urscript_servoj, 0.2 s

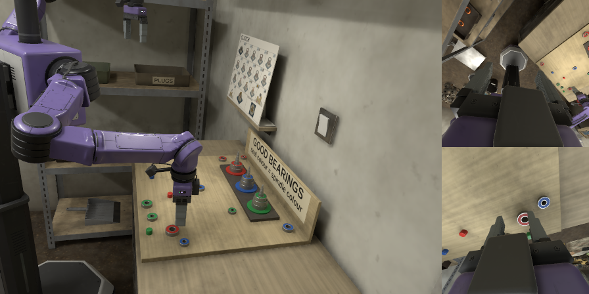R joints 101 144 70 118 -74 -98 52, 149 -599 921, 0 0 -100, -72 -69 0, 52. L joints 150 7 48 69 12 -115 79, 492 50 1317, 0 0 -100, 0 -100 0, 94. Torso joints 818. Base. Camera -412 -1122 1481, 74 54 -40, 62 -78 11
servoj([1.7579, 2.5117, 1.2193, 2.0542, -1.2966, -1.7146, 0.9148]) # right
rq_move(115) # right
servoj([2.6192, 0.1141, 0.8426, 1.2020, 0.2134, -2.0111, 1.3780]) # left
rq_move(0) # left
set_torso([0.818])
set_base([0.000, 0.000, 0.0000])

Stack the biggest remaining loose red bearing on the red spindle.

servoj([1.6557, 2.5642, 1.2222, 2.0637, -1.3057, -1.6023, 0.8137]) # right
servoj([2.6168, 0.1123, 0.8423, 1.1991, 0.2125, -2.0105, 1.3771]) # left
